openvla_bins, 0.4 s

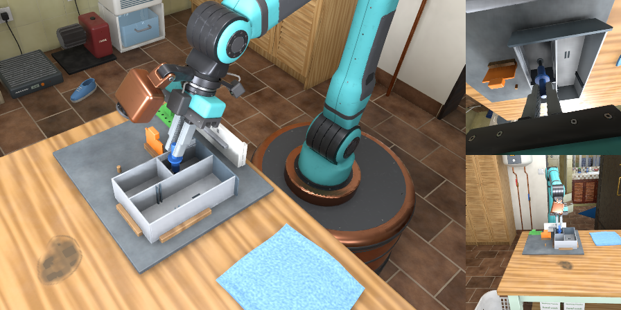R -106 -15 795, -37 83 41, 69 54 -47, 12. Camera 659, 6 -71 -70

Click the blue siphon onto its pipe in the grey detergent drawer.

127 140 140 128 128 128 0
